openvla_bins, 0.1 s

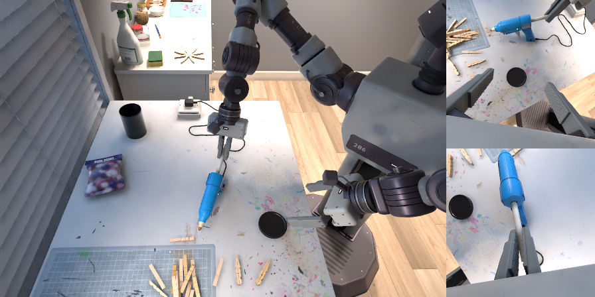R -2 34 825, -13 89 44, -96 -23 18, 9. L 196 135 648, -56 25 79, 55 -60 58, 104. Camera 1484, 3 -68 -73

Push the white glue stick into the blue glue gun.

127 130 128 128 128 128 0 128 128 128 128 128 128 255
